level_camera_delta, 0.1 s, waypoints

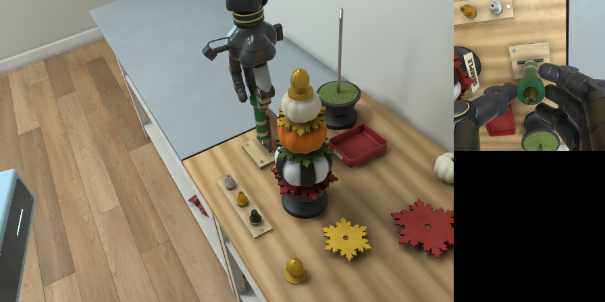R -13 552 764, 0 100 -1, -28 1 96, 33, tips 0 -27 176, 30 20 177, 0 29 179, -30 20 177. Camera 730, -10 68 73, 99 15 0

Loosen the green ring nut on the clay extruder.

R500499501501449501486t500510497i500499500m500491498r500499500
